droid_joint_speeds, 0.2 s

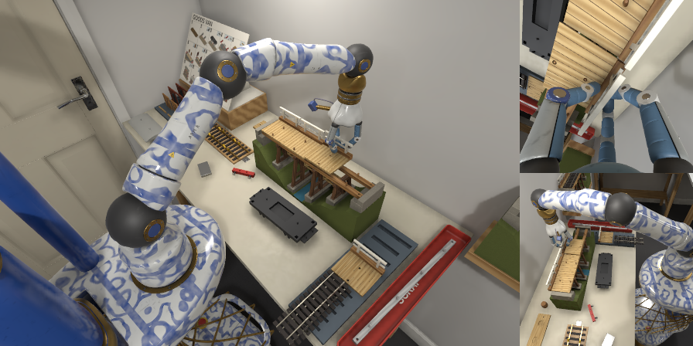R joints -5 55 -43 61 33 82 -23, 602 -151 188, -12 2 -99, 98 -18 -12, 10, tips 0 -18 146, 7 7 143, -8 7 143. Torso joints 573. Base. Camera -23 -452 778, 49 51 -71, 64 -76 -10

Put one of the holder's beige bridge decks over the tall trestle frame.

[0.00, 0.02, 0.01, 0.03, 0.01, -0.05, 0.00, 1.00, 0.000, 0.000, 0.000, 0.000, 0.000, 0.000, 0.000, 0.000, 0.000, 0.000, 0.000, 0.000, 0.00]
